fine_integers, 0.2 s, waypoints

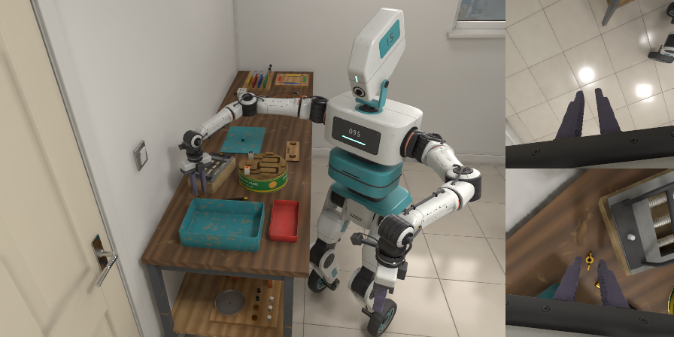R 539 -495 46, 0 0 -100, -99 11 0, 30. L 586 399 159, 0 0 -100, -91 -41 0, 21. Base. Camera 1260 663 1025, -56 -62 -54, -73 68 -3
53924,-49494,4647,-20957,23400,-29,3016,58557,39913,15898,-26358,17094,-16,2100,0,0,0

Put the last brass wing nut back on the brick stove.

53924,-49494,2647,-20908,23525,63,3016,58575,39993,15953,-26444,16997,-35,2100,-2,0,-1
